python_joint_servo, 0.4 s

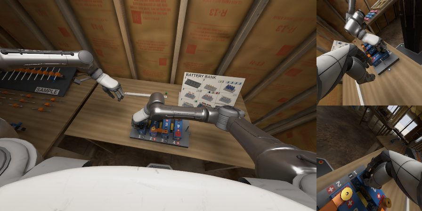R joints 49 19 -75 111 62 -61 -18, 394 141 129, 0 0 -100, -35 94 0, 25, tips 15 31 134, 25 73 135, 7 71 136, -11 45 64. L joints 73 81 -86 114 128 -52 -73, 506 300 262, 0 -1 -100, 20 98 -1, 28, tips 15 -28 134, 26 -72 135, 7 -73 135, -11 -44 71. Torso joints 924. Base. Head 5 55. Camera 128 9 761, 57 5 -82, 9 -100 0
right.servo_j([0.851, 0.338, -1.302, 1.939, 1.078, -1.059, -0.311])
right.gripper.move(0.025)
right.move_thumb(0.015, 0.031, 0.134)
right.move_index(0.025, 0.073, 0.135)
right.move_middle(0.007, 0.071, 0.136)
right.move_ring(-0.011, 0.045, 0.064)
left.servo_j([1.270, 1.417, -1.497, 1.998, 2.228, -0.904, -1.266])
left.gripper.move(0.028)
left.move_thumb(0.015, -0.028, 0.134)
left.move_index(0.026, -0.072, 0.135)
left.move_middle(0.007, -0.073, 0.135)
left.move_ring(-0.011, -0.044, 0.071)
torso.move(0.924)
base.move(0.000, 0.000, 0.000)
head.move(0.093, 0.961)

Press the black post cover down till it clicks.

right.servo_j([0.870, 0.343, -1.287, 1.978, 1.085, -1.084, -0.275])
right.gripper.move(0.024)
right.move_thumb(0.016, 0.030, 0.134)
right.move_index(0.025, 0.071, 0.135)
right.move_ring(-0.011, 0.044, 0.070)
left.move_middle(0.006, -0.073, 0.135)
left.move_ring(-0.011, -0.044, 0.070)
head.move(0.095, 0.961)
